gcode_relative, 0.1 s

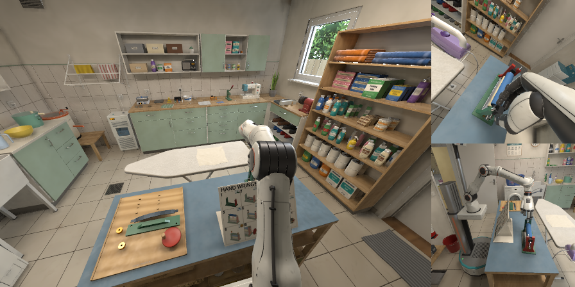R 686 -262 198, 3 19 -98, -8 -98 -20, 19, tips 22 46 177, 34 86 179, 9 86 178, -15 61 80, -31 59 72. Base. Camera 30 136 816, 83 -18 -53, -21 -98 0

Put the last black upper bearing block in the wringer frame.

G91 G1 X0.0 Y-0.2 Z-1.4 A0.3 B0.0 C0.0 S3.8
